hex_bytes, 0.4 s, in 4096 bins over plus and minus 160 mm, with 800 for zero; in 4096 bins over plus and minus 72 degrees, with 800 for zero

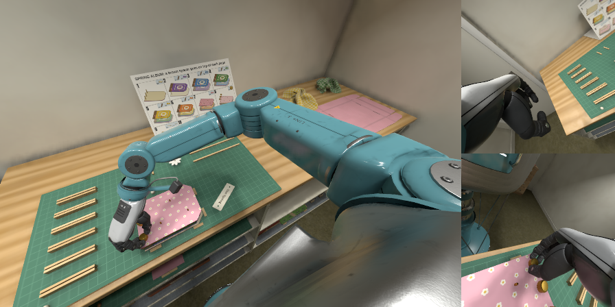R -231 462 134, 0 100 1, -47 1 -89, 11, tips 14 33 124, 24 58 126, 6 60 125. L -504 163 -102, 0 100 0, 60 0 -80, 13, tips 17 -27 107, 17 -67 108, 6 -44 74. Base. Head -37 47. Camera 519, 0 73 68, 100 0 0

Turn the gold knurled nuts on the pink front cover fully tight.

8107FB808800800B65FFF8008008008008008008007F47F6800800800800800800DCD800800800800800800800800800800800800800800
